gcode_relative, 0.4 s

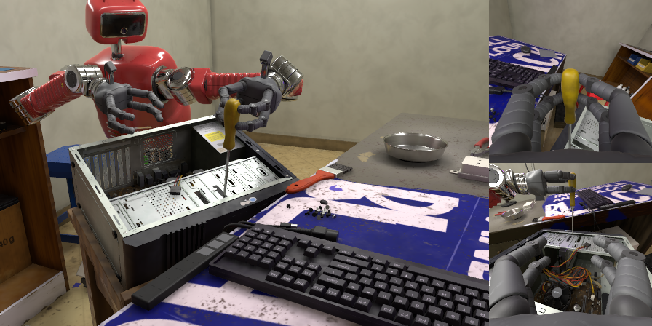R 584 411 867, 22 93 -31, 96 -27 -13, 70, tips 18 -43 146, 18 43 147, -18 43 147, -18 -43 147. L 673 685 914, 98 -8 -17, -5 -98 21, 20, tips 18 17 145, 18 -18 145, -18 -17 146, -18 17 145. Camera 1417 1043 1104, -86 -39 -33, -41 91 -2

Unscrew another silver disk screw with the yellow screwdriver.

T1 G91 G1 X0.0 Y0.0 Z0.0 A0.0 B0.0 C0.0 S70.6
T2 G91 G1 X-0.4 Y-0.2 Z-3.4 A0.0 B0.0 C0.0 S4.6
